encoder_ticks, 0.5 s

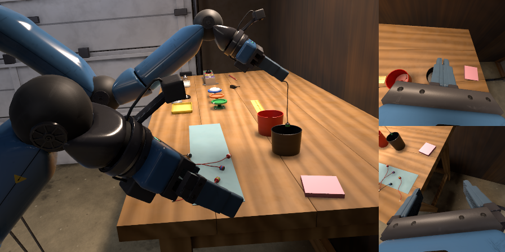R joints 16 3 133 29 -92 154, 530 -233 152, 71 30 -64, 39 -92 0, 94. L joints 0 39 86 14 -72 165, 791 158 215, 77 -24 -59, -30 -95 0, 3. Torso joints 613. Camera 477 -613 377, 9 94 -33, 99 -12 -8
2229,2078,3556,2374,1001,3796,94,2043,2491,3022,2209,1224,3930,3,613

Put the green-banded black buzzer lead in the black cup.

2229,2078,3555,2374,1001,3796,94,2032,2503,2879,2178,1223,3923,0,613
